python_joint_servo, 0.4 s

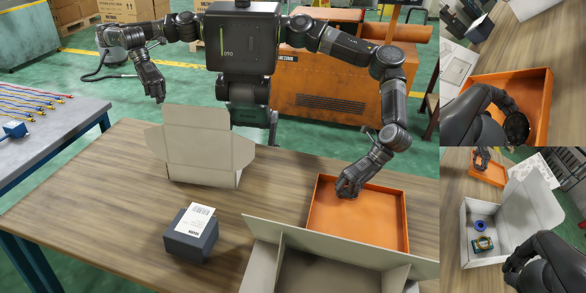R joints 73 77 -61 130 94 -64 0, 360 -228 246, 0 0 -100, 62 78 0, 0, tips 14 42 124, 23 50 125, 6 51 125, -10 41 60, -21 41 55. L joints 58 71 -79 72 126 -51 -78, 445 447 19, 0 0 -100, -54 84 0, 51, tips 15 -12 124, 24 -77 126, 6 -79 125, -10 -40 66, -21 -39 59. Torso joints 303. Base. Camera 1300 259 778, -78 -23 -59, -25 97 -4
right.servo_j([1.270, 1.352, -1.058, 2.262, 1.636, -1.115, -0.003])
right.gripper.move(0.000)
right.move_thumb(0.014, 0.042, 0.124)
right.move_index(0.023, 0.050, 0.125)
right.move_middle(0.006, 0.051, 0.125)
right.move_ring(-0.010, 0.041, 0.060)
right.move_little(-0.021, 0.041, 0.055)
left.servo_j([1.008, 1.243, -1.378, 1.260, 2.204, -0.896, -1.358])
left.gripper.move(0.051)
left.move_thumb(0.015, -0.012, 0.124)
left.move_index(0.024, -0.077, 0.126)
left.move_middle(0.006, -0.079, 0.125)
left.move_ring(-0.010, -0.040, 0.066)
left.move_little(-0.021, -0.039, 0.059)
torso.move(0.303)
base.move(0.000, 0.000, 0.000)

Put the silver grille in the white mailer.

right.servo_j([1.270, 1.353, -1.058, 2.262, 1.637, -1.115, -0.003])
right.move_thumb(0.015, 0.045, 0.123)
right.move_index(0.023, 0.048, 0.124)
right.move_middle(0.006, 0.050, 0.124)
left.servo_j([1.038, 1.270, -1.369, 1.300, 2.176, -0.920, -1.313])
left.gripper.move(0.034)
left.move_thumb(0.016, -0.031, 0.121)
left.move_index(0.023, -0.067, 0.124)
left.move_middle(0.006, -0.069, 0.123)
left.move_ring(-0.010, -0.040, 0.061)
left.move_little(-0.020, -0.040, 0.055)
